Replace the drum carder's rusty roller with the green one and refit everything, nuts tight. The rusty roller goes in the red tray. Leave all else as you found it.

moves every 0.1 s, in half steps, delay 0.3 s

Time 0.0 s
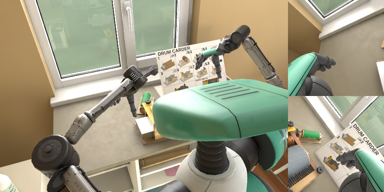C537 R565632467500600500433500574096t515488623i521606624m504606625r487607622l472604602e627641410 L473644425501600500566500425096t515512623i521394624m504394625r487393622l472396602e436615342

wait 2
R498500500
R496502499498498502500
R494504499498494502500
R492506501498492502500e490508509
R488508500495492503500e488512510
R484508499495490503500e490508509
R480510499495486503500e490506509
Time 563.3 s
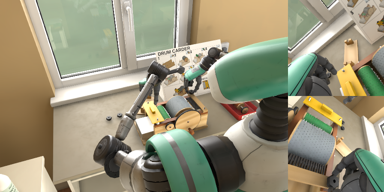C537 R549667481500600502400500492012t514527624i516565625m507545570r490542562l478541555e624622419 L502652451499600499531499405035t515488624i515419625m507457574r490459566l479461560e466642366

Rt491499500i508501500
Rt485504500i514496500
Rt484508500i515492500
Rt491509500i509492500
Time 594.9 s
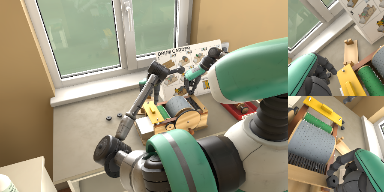C537 R549667481500600502400500492002t499534625i529558625m507545570r491541563l478540556e624622419 L503652450499600499530499405035t515488624i515419625m507457574r490459566l479461560e466642366

hold
Ri497495498
Rt509507500i497495498
hold
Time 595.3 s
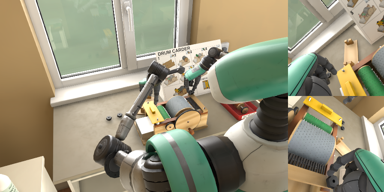C537 R549667481500600502400500492003t500534625i528559625m507545570r491541563l478540556e624622419 L503652450499600499531499405035t515488624i515419625m507457574r490459566l479461560e466642366

Ri497495498
Rt506508499
Rt502503500i500499499
Rt498498500i503504500
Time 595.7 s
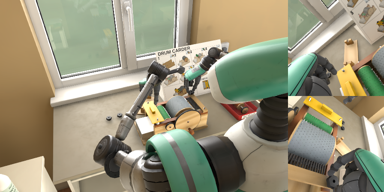C537 R549667481500600502400500492004t500533625i527559625m507545570r491541563l478540556e624622419 L503652450499600499531499405035t515488624i515419625m507457574r490459566l479461560e466642366

R500498500500500500500t499497500i503505500
Rt503495500i499507500
Rt509494500i493507500
Rt513494500i488506500
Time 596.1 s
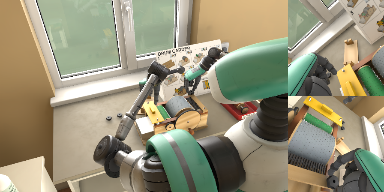C537 R549667481500600502400500492007t498531625i529563625m507545570r491541563l478540556e624622419 L503652450499600499531499405035t515488624i515419625m507457574r490459566l479461560e466642366

Rt501500500i499500500
Rt500500501i499500500m500500501
Rt506498499i496501500m499499504r499500502l500500502
Rt509497499
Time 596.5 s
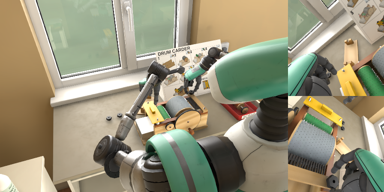C537 R549667481500600502400500492016t509526625i521569625m507545570r491541563l478540556e624622419 L503652450499600499531499405035t515488624i515419625m507457574r490459566l479461560e466642366

Rr500500502
R500496500t502497500i497502500m500500501r500500502l500499501
R500482500
R500468500
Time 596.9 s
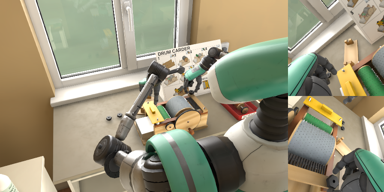C537 R549667481500600502400500492018t515524624i517570625m506544574r490541565l478540558e624622419 L503652450499600499531499405035t515488624i515419625m507457574r490459566l479461560e466642366

R505466505500506500500l501500501
R511474515500514500500
R521482532500522500500l501500501
R531490544498526500500
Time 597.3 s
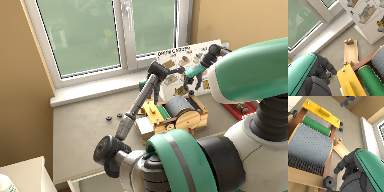C537 R550661482500600502400501495021t515522625i515572625m506544574r490541566l479539559e625620420 L502652450499600499531499405035t515488624i515419625m507457574r490459566l479461560e466642366

R533498551500530500500
R534510549500530500500
R529526542500530500500
R523542534500530500500
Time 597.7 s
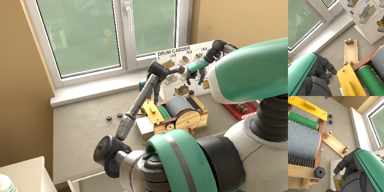C537 R555659490501600501401500513021t515522625i515572625m506544574r490541566l479539560e625618420 L503652450499600499531499405035t515488624i515419625m507457574r490459566l479461560e466642366

R519556525502532500500
R514566518502534500500
R510570511502534500500e516522492
R506568508500534500500
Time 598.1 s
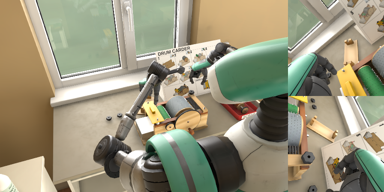C537 R560668498500600500407500536021t515522625i515572625m506544574r490541566l479539560e625621419 L502652450499600499531499405035t515488624i515419625m507457574r490459566l479461560e466642366

R505564503500532500500
R502560500502528500500
R502544500502522500500
R500528500502514500500
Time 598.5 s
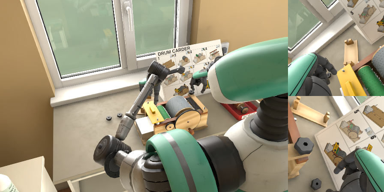C537 R561683500500600499419500558021t515522625i515572625m506544574r490541566l479539560e627626418 L503652450499600499531499405035t515488624i515419625m507457574r490459566l479461560e466642366

R500512500
R500504500500502500500
hold
hold
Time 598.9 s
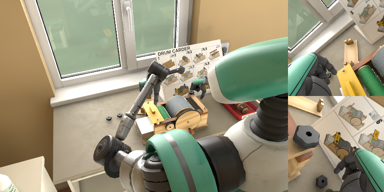C537 R561690501499600500426499567021t515522625i515572625m506544574r490541566l479539560e628628416 L503652450499600499531499405035t515488624i515419625m507457574r490459566l479461560e466642366

R494506490
R488514483
R489524485
R494526492
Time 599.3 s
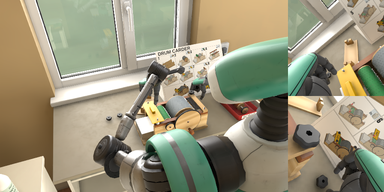C537 R561690500499600500426500568021t515522625i515572625m506544574r490541566l479539560e628628416 L502652450499600499531499405035t515488624i515419625m507457574r490459566l479461560e466642366

R497526497
R500520498500500498500
R500510498
R500502500
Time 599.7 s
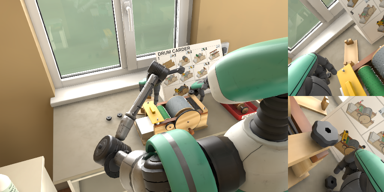C537 R559696498499600500426500568021t515522625i515572625m506544574r490541566l479539560e627631416 L503652450499600499531499405035t515488624i515419625m507457574r490459566l479461560e466642366

hold
hold
Rt500504500i500498500
Rt500506500i500496500
Rt500506500i500496500
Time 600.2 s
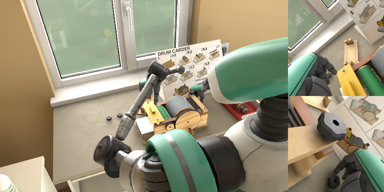C537 R559697498500600500426500568021t515522625i515572625m506544574r490541566l479539560e627631416 L503652450499600499531499405035t515488624i515419625m507457574r490459566l479461560e466642366

Rt500506500i500496500
Rt500505500i500496500
Rt500501499i500499500
Rt501505498i501495499m500500499r500500499l500500499
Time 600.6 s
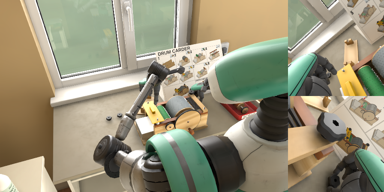C537 R559697498500600500426500568013t515528625i515569625m506544574r490541566l479539560e627631416 L503652450499600499531499405035t515488624i515419625m507457574r490459566l479461560e466642366

Rt501509497i501490497m500500497r500500497l500500497
Rt501510497
Ri501490498m500500497r500500497l501500497
Rt501510498m500500497r500500497
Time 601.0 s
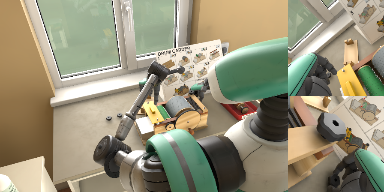C537 R559697498500600500426500568011t515530624i516568625m506544573r490541565l479540559e627631416 L503652450499600499531499405035t515488624i515419625m507457574r490459566l479461560e466642366

Ri501490498m500500497l501501498
Rm500500497r500500497l500500498
R500498500t501510497m500500497l500500498
R500484500m500500497r500501497l500500498
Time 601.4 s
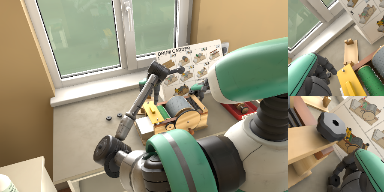C537 R559697498500600500426500568010t515530624i515567625m506544569r490540561l479540555e627631416 L503652450499600499531499405035t515488624i515419625m507457574r490459566l479461560e466642366

R500466500500498500500m500500497l500501498
R499446498500490500500
R499432496500482502500i502489497m500501498r500501498l500501498e515472508
R498416491500474502500
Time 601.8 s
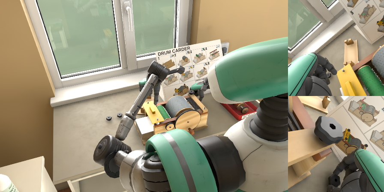C537 R559694498500600500426500567010t515530624i515567625m506544565r490541558l479540553e628630416 L502652450499600499531499405035t515488624i515419625m507457574r490459566l479461560e466642366

R499408485498470500500
R497408477498468500500i501490497r499501499l500501500
R499416471498470500500
R499428461498472500500
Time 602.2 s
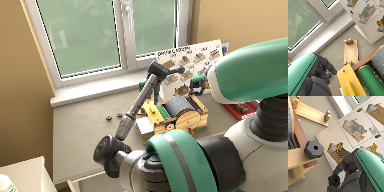C537 R559677496500600500415500553011t515530624i516567625m506545563r490542557l478541551e631624417 L503652450499600499531499405035t515488624i515419625m507457574r490459566l479461560e466642366

R499440452498474500500
R497454444500474502500e533484491
R497468434500474502500
R500484424498474500500
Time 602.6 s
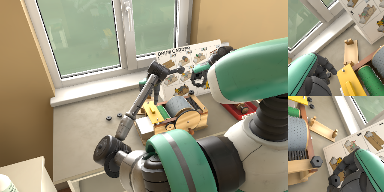C537 R559661488501600501406500534011t515530624i515567625m506545563r489543556l478542551e636619417 L503652450499600499530499405035t515488624i515419625m507457574r490459566l479461560e466642366

R500492416498472500500
R499498409498470500500
R497500411498470500500
R498506421498474500500
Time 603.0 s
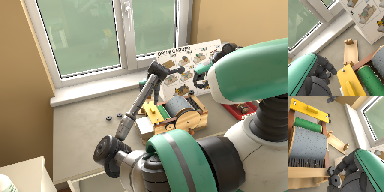C537 R559656472500600501401500514011t515530624i515567625m506545563r489543556l478542551e644618413 L503652450499600499530499405035t515488624i515419625m507457574r490459566l479461560e466642366

R498510438498480500500
R499516463496486499500
R499518485
R500514498
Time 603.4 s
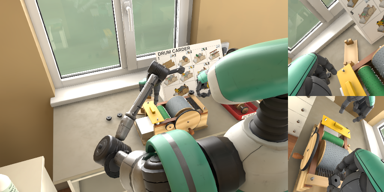C537 R559658454500600502400501494011t515530624i515567625m506545563r489543556l478542551e651619409 L503651450499600499530499405035t515488624i515419625m507457574r490459566l479461560e466642366

hold
hold
hold
R500500498
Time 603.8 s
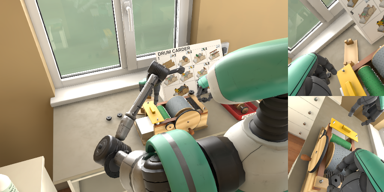C537 R560660453501600500400501492011t515530624i515567625m506545563r489543556l478542551e651620408 L503652450499600499531499405035t515488624i515419625m507457574r490459566l479461560e466642366

R499504496
R500506492502500500500
R502506492
R502506492e507494496
R502508492
R500506492
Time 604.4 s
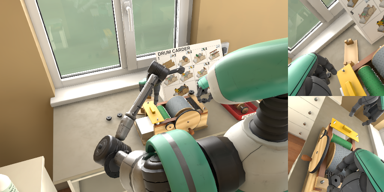C537 R560661452500600501400501492011t515530624i515567625m506545563r489543556l478542551e652621408 L502652450499600499531499405035t515488624i515419625m507457574r490459566l479461560e466642366

R500506492
R501506494
R501508494
R501506496
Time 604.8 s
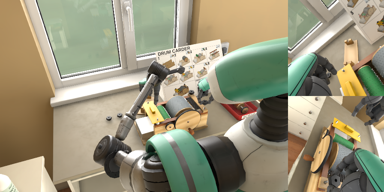C537 R560662450500600501400500492011t515530624i515567625m506545563r489543556l478542551e653620407 L503652450499600499531499405035t515488624i515419625m507457574r490459566l479461560e466642366

R500506498
hold
hold
hold
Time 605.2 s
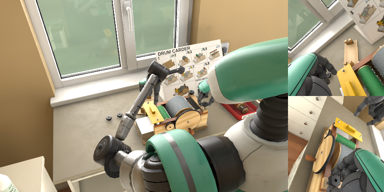C537 R560664449500600501400500492011t515530624i515567625m506545563r489543556l478542551e653621406 L503652450499600499531499405035t515488624i515419625m507457574r490459566l479461560e466642366

R500500500
hold
R500502500
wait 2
R500502500
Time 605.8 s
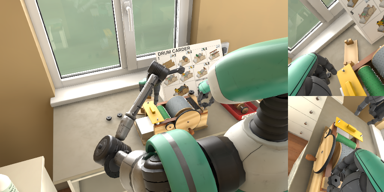C537 R560665450500600501400500492011t515530624i515567625m506545563r489543556l478542551e653621406 L503652450499600499531499405035t515488624i515419625m507457574r490459566l479461560e466642366

hold
R500502498
hold
R500502500
hold
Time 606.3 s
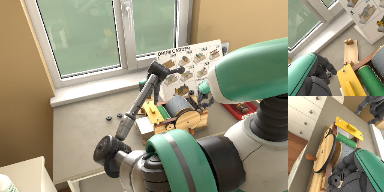C537 R560665450500600501400500492011t515530624i515567625m506545563r489543556l478542551e653621406 L503652450499600499531499405035t515488624i515419625m507457574r490459566l479461560e466642366

R500502500
hold
R500502498
hold
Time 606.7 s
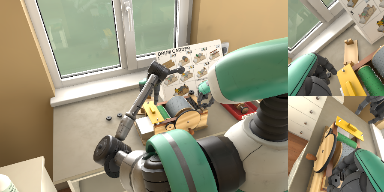C537 R560666450500600501400500492011t515530624i515567625m506545563r489543556l478542551e653621406 L503652450499600499531499405035t515488624i515419625m507457574r490459566l479461560e466642366

R500502500
R500502500
hold
R500502500
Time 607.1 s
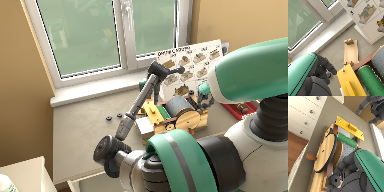C537 R560666450500600501400500492011t515530624i515567625m506545563r489543556l478542551e653621406 L503652450499600499531499405035t515488624i515419625m507457574r490459566l479461560e466642366

hold
hold
R500502498
hold
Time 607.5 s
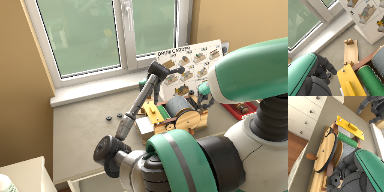C537 R560667450500600501400500492011t515530624i515567625m506545563r489543556l478542551e653621406 L503652450499600499531499405035t515488624i515419625m507457574r490459566l479461560e466642366

R500500500
hold
hold
Rt501508498i501492498m500500501r500500501
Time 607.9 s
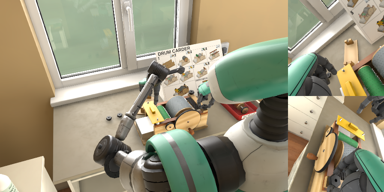C537 R560667450500600501400500492011t515530624i515567625m506545563r489543556l478542551e653622406 L502652450499600499531499405035t515488624i515419625m507457574r490459566l479461560e466642366

Rt500499500i500501500m500500502l500500501
Rt499495500i500505500m500500503r500499502l500499502
Rt496496500i504504500r500499502
Rt490500500i510500500m500500502r500499502l501499502
Rt485505500i514495500m500500502r500500502
Rt487508500i513492500l501500502
Rt494508500i506492500m500500502r500500501
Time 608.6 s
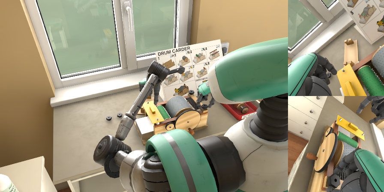C537 R560667450500600501400500492017t513526624i518571625m506545566r490542559l478541553e653622406 L503652450499600499531499405035t515488624i515419625m507457574r490459566l479461560e466642366

Rt502509500i499491499r500500501
Rt507510499i494490498
Rt509508500r500500501
Rt509506499i496495498
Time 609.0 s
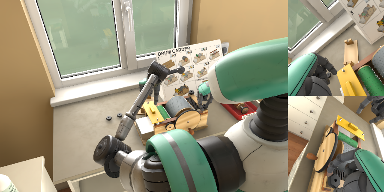C537 R560667450500600501400500492005t499533624i532562625m506545569r490542561l478541555e653622406 L503652450499600499531499405035t515488624i515419625m507457574r490459566l479461560e466642366

Rt509506499i495495498m500500501l500500501
Rt510506498i494496497
Rt511506498i494495497
Rt512507497i494495497
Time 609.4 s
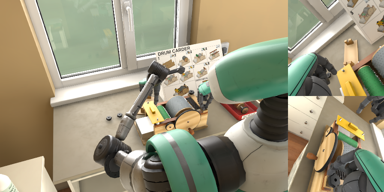C537 R560667450500600501400500492003t501534625i528560625m506545569r490542561l478541555e653622406 L503652450499600499531499405035t515488624i515419625m507457574r490459566l479461560e466642366

Rt511508497i493494498
Rt511510497i494493498
Ri496492498
Rt504500500i497501500r500500501
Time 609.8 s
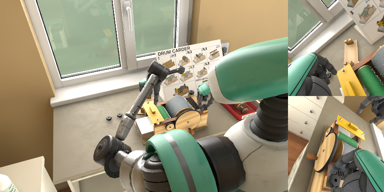C537 R560667450500600501400500492009t509530624i522565625m506545570r490542562l478541556e653622406 L503652450499600499531499405035t515488624i515419625m507457574r490459566l479461560e466642366

Rt502498500i498503500
Rt502496500i499505500
Rt499497500i501503500
Rt492499500i507501500
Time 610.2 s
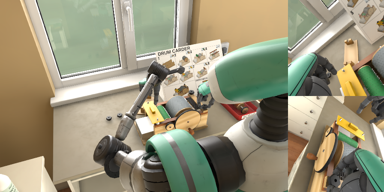C537 R560667449500600501400500492012t516529624i515568625m506545570r490542562l478541556e653622406 L503652450499600499531499405035t515488624i515419625m507457574r490459566l479461560e466642366

Rt485503500i513496500
Rt484507500i515493500
Rt490508499i510492499
Rt498509499i502492499
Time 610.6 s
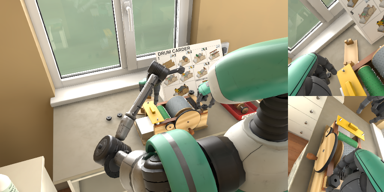C537 R560667450500600501400500492016t508526625i522570625m506545570r490542563l478541556e653622406 L503652450499600499531499405035t515488624i515419625m507457574r490459566l479461560e466642366

Rt505510499i495490498
Rt508511499i494490498
Rt509507500i496494499
Ri496495498
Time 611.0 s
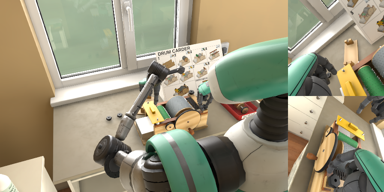C537 R560667450500600501400500492004t499534624i531561624m506545570r490542563l478541556e653622406 L503652450499600499531499405035t515488624i515419625m507457574r490459566l479461560e466642366

Rt510506499i495496498
Rt511506498i494496497
Rt512507498i493495498
Rt512508497i493494497
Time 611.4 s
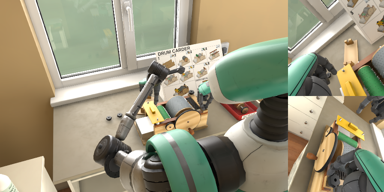C537 R560667450500600501400500492003t501534625i528560625m506545570r490542563l478541556e653622406 L503652450499600499531499405035t515488624i515419625m507457574r490459566l479461560e466642366

Rt512509497i494493498
Rt510510497i495492498
Rt508511497
Rt503499500i497501500
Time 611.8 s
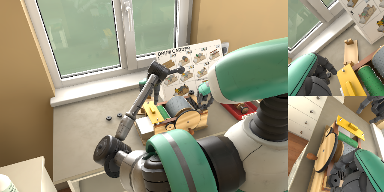C537 R560667449500600501400500492010t509530625i520565625m506545570r490542563l478541556e653622406 L502652450499600499531499405035t515488624i515419625m507457574r490459566l479461560e466642366

Rt502496500i499504500
Rt500496500i499504500
Rt495497499i505503499
Rt487501500i511499500
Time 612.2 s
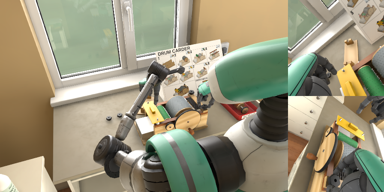C537 R560667450500600501400500492012t516529625i515568625m506545570r490542563l478541556e653622406 L502652450499600499531499405035t515488624i515419625m507457574r490459566l479461560e466642366

Rt483506500i515494500
Rt486508500i513492500
Rt495509499i505492499
Rt504510499i498491498
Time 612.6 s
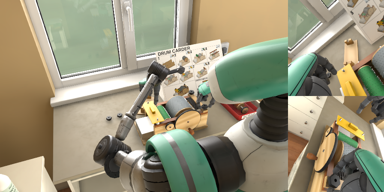C537 R560667450500600501400500492016t508526624i523570625m506545570r490542563l478541556e653622406 L503652450499600499531499405035t515488624i515419625m507457574r490459566l479461560e466642366

Rt508511499i494490498
Rt510507500
Ri496495499
Rt509506499i495495498
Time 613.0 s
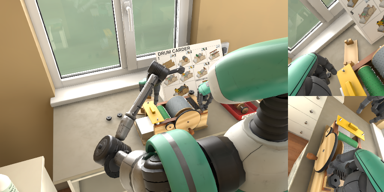C537 R560667450500600501400500492002t500535624i530560624m506545570r490542563l478541556e653622406 L503652450499600499531499405035t515488624i515419625m507457574r490459566l479461560e466642366

Rt510506498i494495497
Rt511506498i493495498
Rt512507498i493495498
Rt512508497i493494497
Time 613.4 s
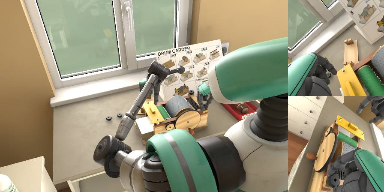C537 R560667450500600501400500492004t502534624i527561625m506545570r490542563l478541556e653622406 L503652450499600499531499405035t515488624i515419625m507457574r490459566l479461560e466642366

Rt511510497i494492497
Rt509511497
Rt504500499i498501500
Rt502497499i499503500
